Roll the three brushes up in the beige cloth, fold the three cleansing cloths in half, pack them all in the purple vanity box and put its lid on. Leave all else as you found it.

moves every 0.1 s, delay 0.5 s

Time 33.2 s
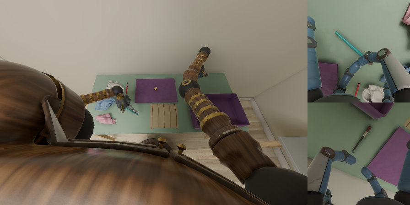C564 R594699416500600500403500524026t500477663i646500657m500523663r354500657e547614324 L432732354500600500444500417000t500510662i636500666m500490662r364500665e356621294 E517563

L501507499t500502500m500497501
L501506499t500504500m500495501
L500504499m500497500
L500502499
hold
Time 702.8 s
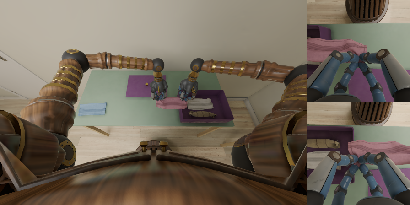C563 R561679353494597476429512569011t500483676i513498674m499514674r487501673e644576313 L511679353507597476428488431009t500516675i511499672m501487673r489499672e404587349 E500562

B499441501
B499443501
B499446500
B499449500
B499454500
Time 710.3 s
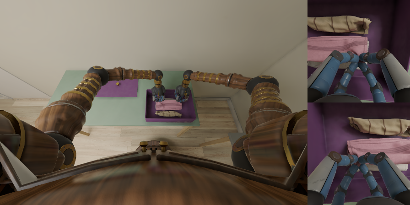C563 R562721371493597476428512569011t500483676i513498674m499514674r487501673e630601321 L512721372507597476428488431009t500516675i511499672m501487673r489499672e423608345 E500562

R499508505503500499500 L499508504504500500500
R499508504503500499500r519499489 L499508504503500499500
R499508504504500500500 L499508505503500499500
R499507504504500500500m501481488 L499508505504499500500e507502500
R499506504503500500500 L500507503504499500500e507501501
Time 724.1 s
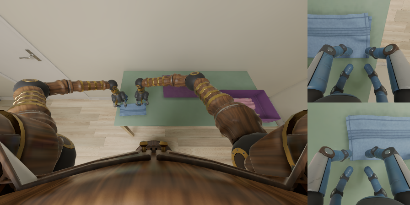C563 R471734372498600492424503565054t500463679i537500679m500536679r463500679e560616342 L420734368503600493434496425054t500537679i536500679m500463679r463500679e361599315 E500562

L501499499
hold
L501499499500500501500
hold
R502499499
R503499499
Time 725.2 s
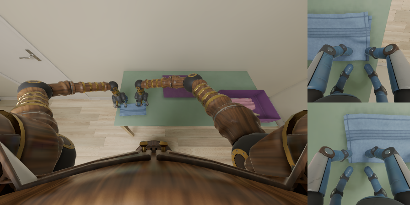C563 R471738372499600493425503566054t500463679i537500679m500536679r463500679e557618341 L420738368502600493434496425054t500537679i536500679m500463679r463500679e362601315 E500562

R501503498 L502503499
R501505498 L502504499
R500506498 L501505499
R500505498 L501506498
R500504498 L502504498
R501502499 L502502499
hold
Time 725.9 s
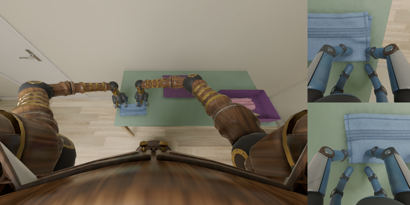C563 R471738372499600493425503566054t500463679i537500679m500536679r463500679e557619340 L420739368502600493434496425054t500537679i536500679m500463679r463500679e363602315 E500562

R501500499 L501500499
R501500499t500502500i498500500m500498500r502500500 L501500499t500497500i499499501m500502500r502500500
Rt500505498i493500497m500493497r507500497 Lt500495498i494499498m500508497r508500497
Rt500510496i485500494m500485494r515500494 Lt500490495i486499494m500516493r516500493
Rt500513495i481500492m500481492r519500492 Lt500488495i481500492m500519492r519500492
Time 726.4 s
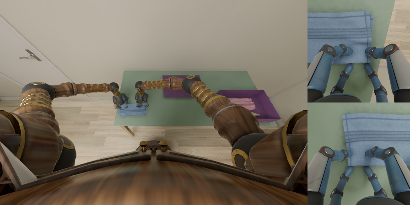C563 R471741372499600493425504565054t500463679i536500679m500536679r463500679e556620339 L420741368502600493434496425054t500537679i536500678m500463679r463500679e364604315 E500562

Rt500512495i484500493m500484493r517500493 Lt500489496i484500493m500515493r516500493
Rt500511495i485500493m500485493r515500493 Lt500489495i484500492m500515492r515500492
Rt500509496i489500495m500489495r511500495 L501499499t500490496i488500494m500512494r512500494
R501499499t500506498i492500497m500492497 Li491500496m500509496r508500497
Rt500506498i491501496m500491496r508500496 L501499499i491499496m500509497r507500498
Rt500507497i489501495m500489495r510500495 Lt500492496i489499494m500511495r509500496
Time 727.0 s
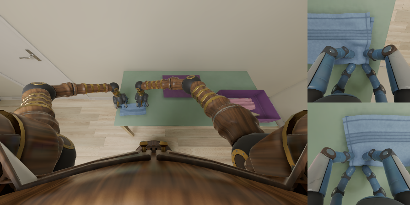C563 R471741372499600493425504566031t500473675i524500674m500524674r476500674e556620339 L420742368502600493434496425031t500527675i524500674m500477673r477500673e364604315 E500562

Rt500508496i488501494r511500494 Lt500491496i488499494m500512494r510500495
R501500499t500508496i488501493m501488493r512500493
Rt500509496i487501493m501487493r513500493 L501500499t500490495i487499493m500513493r510500494
Lt500490495i486499492r511500494
R501499499
Rt500510495i486501492m501486492r514500492 Lt500490495m500514493r512500494
R500500499i485501492 L501500499t500489494i486499492m500514492
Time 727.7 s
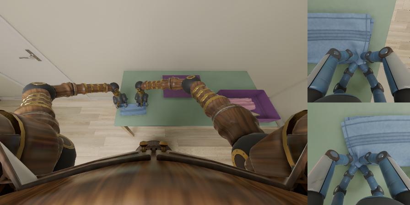C563 R471742372499600493425503566013t500482673i514499672m499514671r486500671e556620339 L420742368502600493434496425015t500520674i515501671m500486671r488500670e364604315 E500562

Li485499492m500515492
Rt500511494i485501491m501485491r515500491 L502500499r513500493
R500500499i485501491 L502501499t500488494i485499491
Li484499490m500515491r513500492
Ri484501491m501484491 Lm500516491
R501500499r516500491 L502501498t500487493r514500492
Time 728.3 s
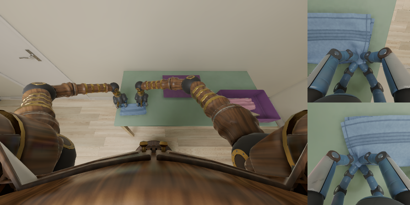C563 R471742372499600493425503566012t500483674i514499672m499514672r486500672e555621339 L420742368502600493434496425014t500519675i515501672m500486672r488500671e364605315 E500562

R501501499
Rt500512493 Li483498490
Rm501484490 Lm500517490
Ri483502490 Lr515501491
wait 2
Rr517500490
hold
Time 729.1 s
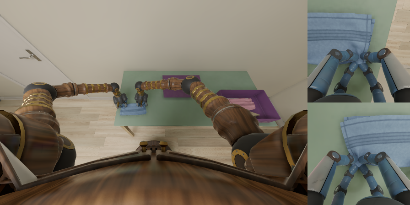C563 R470742372499600493425503565011t500483675i514498674m499513673r487500673e555621339 L421742369502600493434496425013t500519676i515501673m500486673r489500672e364605315 E500562

hold
hold
Rm501483490
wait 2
R501500499 L502500498
R501498499t500513493 L502498498
R501495498 L501496498t500486492
R501493498e498495503 L501494499e500496502
R501491498i482502489 L501491499i482499489e499494502
R501490499t500513492m501482489r518500489 L501490498e499495502
R501490498 L501490497m500518489e498495501
R501489497499500500500 L501489498
R501488497 L501488498499500499500
R501487496499500501500 L500487497i482498489
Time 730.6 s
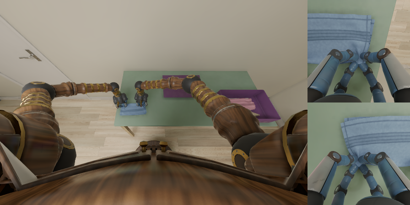C563 R470740372499600493425503566011t500483676i514499674m499514674r487500674e556620340 L421740368502600493434496425013t500519676i515501674m500486673r489500672e364604315 E500562

R501486495 L500486496
R501485495499501500500 L501485495499501500500
R501485495498501500500 L501485496r516500490
R501485494e502493503 L501485496499501499500
R501485494499500501500e503492504 L501485495498501499500
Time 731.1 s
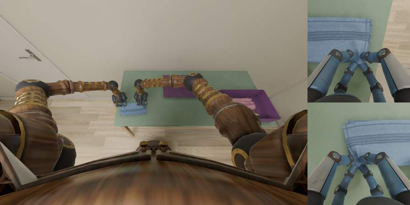C563 R470734371498600493425504566011t500483676i514498674m499514674r487500674e558617341 L421735368503600492434496425013t500519676i515502674m500486673r489500672e362600315 E500562

R502485495 L501485495
R503486494498501500500 L502485496
R503485493498501500500 L502484496499501499500e498490502
R503483492498501501500 L504483494498502499500
R505482493498501501500 L504482494498501499500
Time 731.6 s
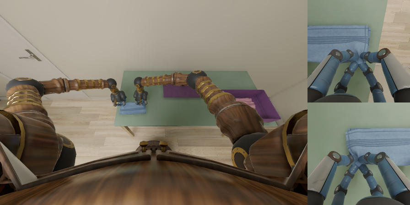C563 R470727368497600491425504566011t500483676i514498674m499514674r487500674e562614343 L421727366504599491433495426013t500519676i514502674m500486674r489500672e358595314 E500562

R506482492498501501500 L505482494498501499500
R505482490497501501500 L504482494498502499500
R505483491e507493502 L505483493498502499500
R506485492498501500500e507493502 L505484494498501499500
R506486493498502500500e506494502 L505486495498501499500
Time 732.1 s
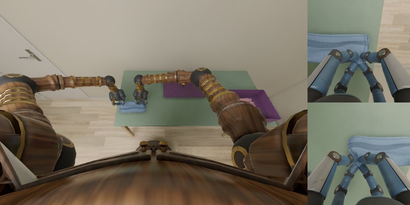C563 R471718365496599488426505567011t500483676i514498674m499514674r487500674e567610345 L422719363505599488432494427013t500519676i515502674m499486674r489500672e356589313 E500562

R505488493 L505488495498501499500
R503492495498501501500 L503491496498501499500
R502495496 L502495497
R502497498
L502498499
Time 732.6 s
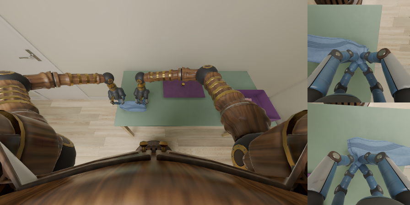C563 R474710361494599485428506569011t500483676i514498674m499514674r487500674e573607346 L424710360506599485430494429013t500519676i515502674m499486674r489500672e354584312 E500562

hold
L501499499
hold
hold
L502499499
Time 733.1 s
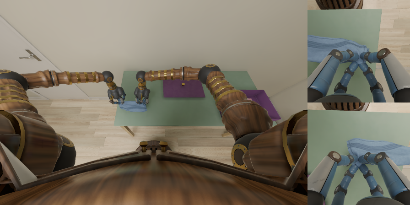C563 R475706359493598483429507570011t500483676i514498674m499514674r487500674e576606346 L425707359507598483429493430013t500519676i515502674m499486674r489500672e353582312 E500562

L503499499
hold
hold
hold
hold
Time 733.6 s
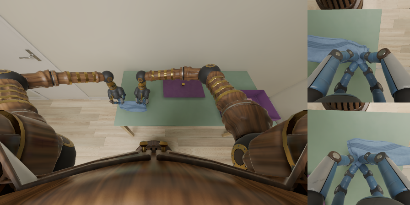C563 R475706359493598483429507570011t500483676i514498674m499514674r487500674e576606346 L425707359507598483429493430013t500519676i515502674m499486674r489500672e353582312 E500562

hold
hold
hold
hold
R504496499499500500500 L504496498
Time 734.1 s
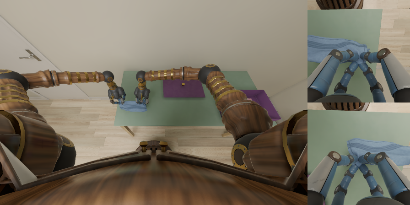C563 R475707359493598483429507570011t500483676i514498674m499514674r487500674e576606346 L425707359507598483429493430013t500519676i515502674m499486674r489500672e354583312 E500562

R507493498 L507493498
R512489498 L512489498499501500500e506494509
R517485497 L517485497
R522481497499500500500 L521480497
R524478496 L524478496499500500500
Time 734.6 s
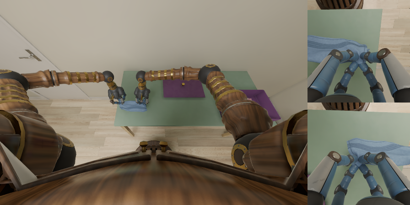C563 R475706359493598483428507570011t500483676i514498674m499514674r487500674e576606346 L425707359507598483429493430013t500519676i515502674m499486674r489500672e354583312 E500562

R527477496e524487499 L527477496
R529478496498500500500e525486498 L529478496499500500500
R530479496 L530479496
R530480496 L530480496499500500500e516494517
R530483497 L530483496499500500500e516494517
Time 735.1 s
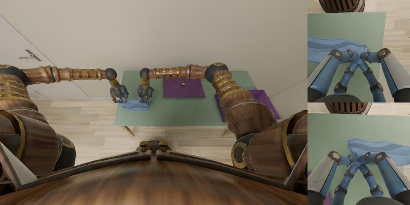C563 R483699359493598482429508570011t500483676i514498674m499514674r487500674e584603345 L434699358507598482428492431013t500519676i515502674m499486674r489500672e356579316 E500562

R529487496498499499500 L530486496499500500500e518499517
R530490496 L530490496498500500500e519502517
R532492498 L531492497e520503517
R535493498499500500500 L535493498e523505518
R538493497498500500500 L539493497499500499500e527504520
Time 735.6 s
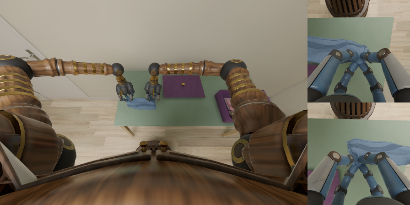C563 R498688357493598481429508570011t500483676i514498674m499514674r487500674e600596343 L449688357507598480429491430013t500519676i515502674m499486674r489500672e361575323 E500562

R541494497 L541494497
R542494498 L542494498499501500500
R543494498498500500500e528491482 L542494498
R542495498 L542494498499500500500
R541495498499500499500 L541495498e535506517
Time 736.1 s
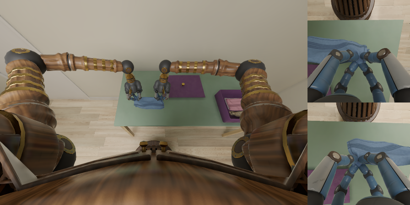C563 R515683356493597479428510569011t500483676i514498674m499514674r487500674e615592337 L466683355507597478429490431013t500519676i515502674m499486674r489500672e371574332 E500562

R539495498499500499500 L539496498e533504515
R536496499 L536495499499500499500e532504513
R532497499499500499500 L532496499e529503511
R527497499498500499500 L526497499e524505508
R521497499 L521497498e521506506
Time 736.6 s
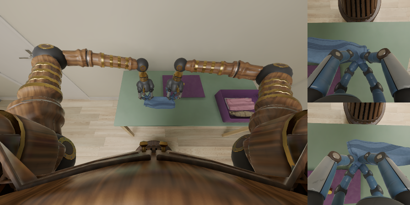C563 R538680355493597477428511569011t500483676i514498674m499514674r487500674e631587326 L489680355507597476428488431013t500519676i515502674m499486674r489500672e388577342 E500562

R514497499 L515498499e515504504
R509498499 L509498499499500499500e511502503
L503499498e505503501
R500499499
L498499499501500500500
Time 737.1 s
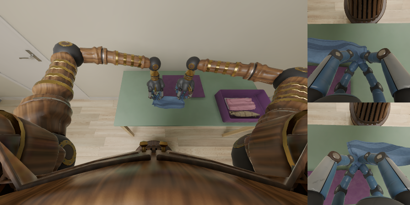C563 R556678355493596475428513568011t500483676i514498674m499514674r487500674e642583315 L506679355507596475428487431013t500519676i515502674m499486674r489500672e403578349 E500562

hold
hold
hold
hold
R498499499 L498500499
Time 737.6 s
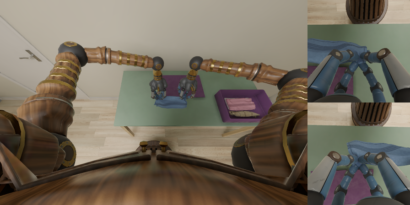C563 R560678355494596474428513568011t500483676i514498674m499514674r487500674e645582313 L510678354507596474428487432013t500519676i515502674m499486674r489500672e408579350 E500562

R497499499 L497500499
hold
hold
hold
hold
hold
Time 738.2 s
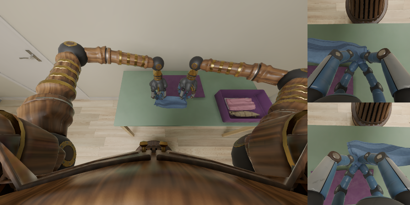C563 R559678355494596474428514568011t500483676i514498674m499514674r487500674e645582313 L510678355507596474428487432013t500519676i515502674m499486674r489500672e408579350 E500562

B500497500
B500492500
B500488500
B500484500
B500479500
B500474501
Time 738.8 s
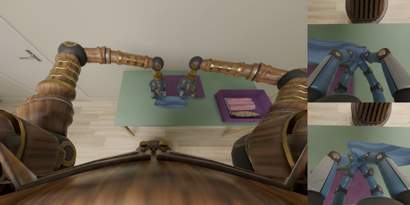C563 R559678355494596474428514568011t500483676i514498674m499514674r487500674e645582313 L510678355507596474428487432013t500519676i515502674m499486674r489500672e408579350 E500562

B500470501
B500466501
B500463500
B500459500
B500456501
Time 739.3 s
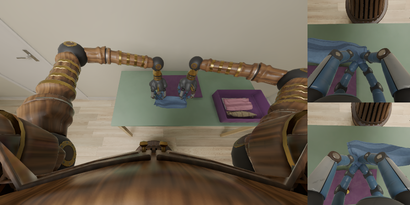C563 R559678355494596474428514568011t500483676i514498674m499514674r487500674e644582313 L510678355507596474428487432013t500519676i515502674m499486674r489500672e407579350 E500562

B500452501
B500449501
B500447501
B500445501
B500442500
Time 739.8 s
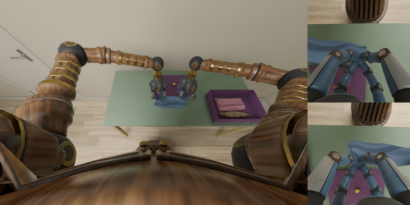C563 R559678355494596474428514568011t500483676i514498674m499514674r487500674e643582313 L510678355507596474428487432013t500519676i515502674m499486674r489500672e406579350 E500562

B500440501
B500439501
B500438501
B500437501
B500437501
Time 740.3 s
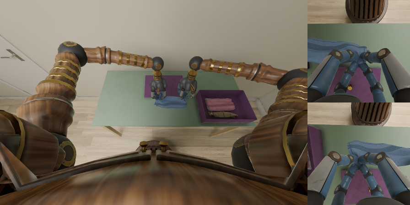C563 R559678355494596474428514568011t500483676i514498674m499514674r487500674e642582313 L510678355507596474428487432013t500519676i515502674m499486674r489500672e405579350 E500562

B500437501
B500437501
B500437501
B499438501
B499440501
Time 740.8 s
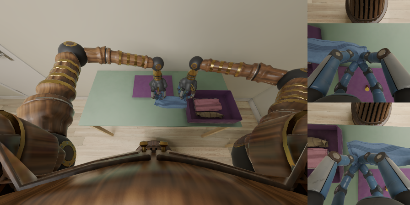C563 R559678355494596474428513568011t500483676i514498674m499514674r487500674e641582313 L510678355507596474428487432013t500519676i515502674m499486674r489500672e404579350 E500562

B500441501
B500443501
B500445501
B500448500
B500450500
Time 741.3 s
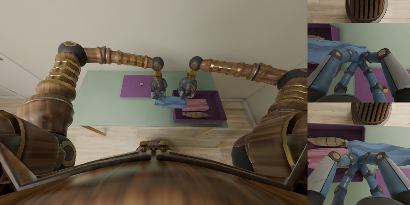C563 R559678355494596474428513568011t500483676i514498674m499514674r487500674e641582313 L510678354507596474428487432013t500519676i515502674m499486674r489500672e404579350 E500562

B500453501
B500456501
B500460501
B500464501
B500468500
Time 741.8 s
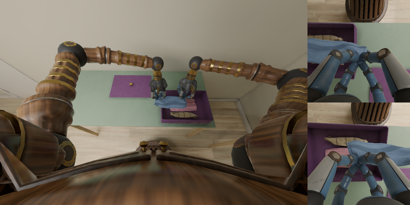C563 R559678355494596474428513568011t500483676i514498674m499514674r487500674e641582313 L509678355507596474428487432013t500519676i515502674m499486674r489500672e404579350 E500562

B500472500
B500476501
B500480501
B500485500
B500490500
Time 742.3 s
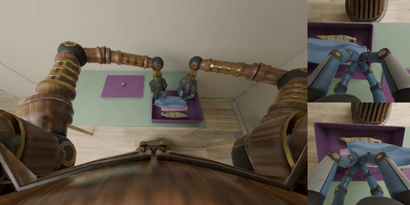C563 R559678355494596474428513568011t500483676i514498674m499514674r487500674e642582313 L509678355507596474428487432013t500519676i515502674m499486674r489500672e405579350 E500562

B500494500
hold
hold
hold
hold
